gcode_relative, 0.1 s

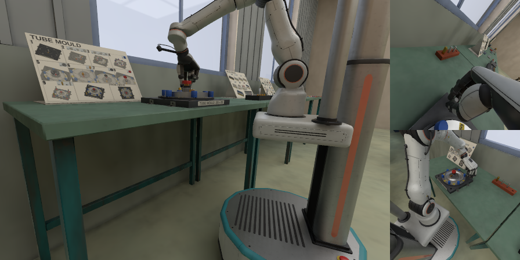R 590 -79 892, 0 -4 -100, -1 -100 4, 4, tips 21 51 176, 33 74 178, 8 78 178, -14 61 79, -31 59 72. Base. Camera 161 920 888, 33 -92 -21, -94 -34 3

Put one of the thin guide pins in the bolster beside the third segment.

G91 G1 X0.0 Y0.0 Z0.0 A0.0 B0.0 C0.0 S0.0
M100 (thumb) -0.2 -7.7 2.8
M100 (index) 0.4 2.9 0.8
M100 (middle) 0.4 4.1 1.0
